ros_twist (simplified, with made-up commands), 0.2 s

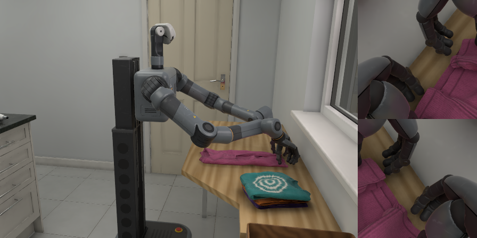R 698 -64 27, 1 0 -100, 90 44 1, 37, tips 16 20 124, 26 74 125, 6 74 125, -15 74 121. L 696 61 26, 0 -1 -100, -92 39 0, 37, tips 17 -20 124, 26 -74 125, 6 -74 125, -15 -74 121. Base. Camera 377 -1522 614, -14 96 -26, 99 14 0

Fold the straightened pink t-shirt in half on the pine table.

right_twist: {linear: {x: 0.001, y: 0.000, z: -0.016}, angular: {x: 0.00, y: 0.00, z: 0.00}}
right_gripper: {position: 0.037}
right_thumb: {thumb_x: 0.000, thumb_y: 0.000, thumb_z: 0.000}
right_index: {index_x: 0.000, index_y: 0.000, index_z: 0.000}
right_middle: {middle_x: 0.000, middle_y: 0.000, middle_z: 0.000}
right_ring: {ring_x: 0.000, ring_y: 0.000, ring_z: 0.000}
left_twist: {linear: {x: 0.001, y: 0.000, z: -0.011}, angular: {x: 0.00, y: 0.00, z: 0.00}}
left_gripper: {position: 0.038}
left_thumb: {thumb_x: 0.000, thumb_y: 0.000, thumb_z: 0.000}
left_index: {index_x: 0.000, index_y: 0.000, index_z: 0.000}
left_middle: {middle_x: 0.000, middle_y: 0.000, middle_z: 0.000}
left_ring: {ring_x: 0.000, ring_y: 0.000, ring_z: 0.000}
cmd_vel: {linear: {x: 0.000, y: 0.000}, angular: {z: 0.00}}
